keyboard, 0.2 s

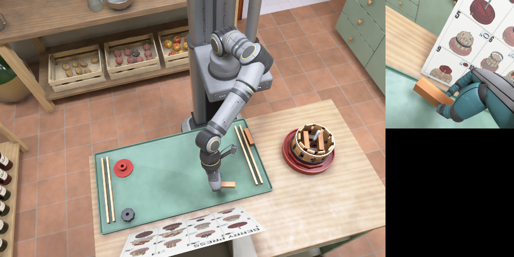R 39 1040 392, 15 97 20, -5 20 -98, 7, tips 13 25 104, 14 51 105, 6 38 53. Base. Camera 1128, -5 85 52, 100 5 0

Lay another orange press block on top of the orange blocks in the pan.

> d34 r24 w18 e1 x7
